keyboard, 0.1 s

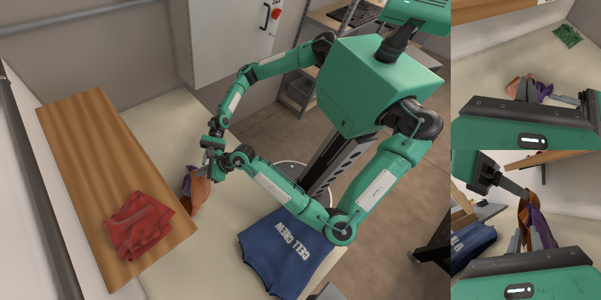R -37 778 486, -23 20 -95, -97 1 24, 20. L -66 724 405, -75 67 5, 6 0 100, 2. Base. Camera 1776, 4 81 58, 100 -5 0

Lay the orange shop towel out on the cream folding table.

R> a1 f1 s3 L> x2
